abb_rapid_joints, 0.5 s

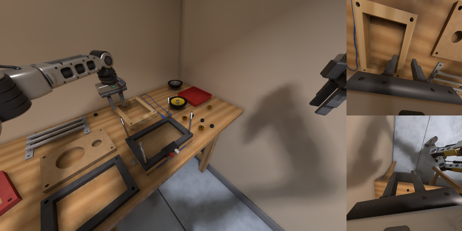R joints 132 74 -112 97 -76 107 -39, 390 -413 1115, 0 0 -100, -88 47 0, 37. L joints 93 30 -95 51 94 -89 -116, 595 269 975, 0 0 -100, -68 73 0, 38. Torso joints 420. Base. Head 0 40. Camera 125 0 1303, 77 0 -64, 0 -100 0
T_ROB_R: MoveAbsJ [131.6,74.0,-111.7,97.2,-76.4,106.7,-38.7], vmax, fine, tool0;
T_ROB_R: g_MoveTo 36.5;
T_ROB_L: MoveAbsJ [93.3,29.9,-95.4,51.1,94.5,-88.6,-116.2], vmax, fine, tool0;
T_ROB_L: g_MoveTo 38.3;
Set_torso [420.5];
Set_base [0.0,0.0,0.0];
Set_head [-0.1,40.1];

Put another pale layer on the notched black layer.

T_ROB_R: MoveAbsJ [131.6,74.0,-111.8,97.2,-76.5,106.6,-38.7], vmax, fine, tool0;
T_ROB_L: MoveAbsJ [91.1,29.3,-98.1,50.4,95.4,-84.5,-116.4], vmax, fine, tool0;
